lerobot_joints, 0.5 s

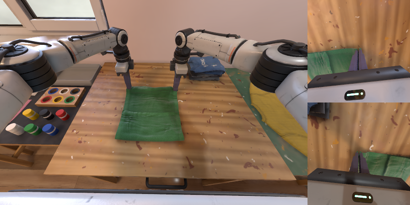R joints 91 9 -101 45 98 -83 -54, 612 -115 870, 0 -1 -100, -100 0 0, 5. L joints 90 12 -98 44 96 -84 -58, 620 150 870, 0 0 -100, 100 0 0, 3. Torso joints 340. Base. Camera 147 1 1304, 63 1 -77, 1 -100 0
{"right_j1.pos": 90.7, "right_j2.pos": 9.1, "right_j3.pos": -101.2, "right_j4.pos": 45.3, "right_j5.pos": 98.3, "right_j6.pos": -83.0, "right_j7.pos": -54.1, "right_grip.pos": 4, "left_j1.pos": 89.5, "left_j2.pos": 12.5, "left_j3.pos": -98.2, "left_j4.pos": 44.5, "left_j5.pos": 95.5, "left_j6.pos": -84.2, "left_j7.pos": -58.5, "left_grip.pos": 2, "t1.pos": 340.0, "forward.pos": 0.0, "left.pos": 0.0, "turn_left.pos": 0.0}

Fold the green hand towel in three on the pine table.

{"right_j1.pos": 95.6, "right_j2.pos": 16.5, "right_j3.pos": -101.2, "right_j4.pos": 62.2, "right_j5.pos": 97.1, "right_j6.pos": -81.9, "right_j7.pos": -44.9, "right_grip.pos": 5, "left_j1.pos": 94.0, "left_j2.pos": 20.6, "left_j3.pos": -98.0, "left_j4.pos": 62.0, "left_j5.pos": 94.5, "left_j6.pos": -83.5, "left_j7.pos": -49.2, "left_grip.pos": 0, "t1.pos": 339.2, "forward.pos": -0.1, "left.pos": 0.0, "turn_left.pos": 0.0}
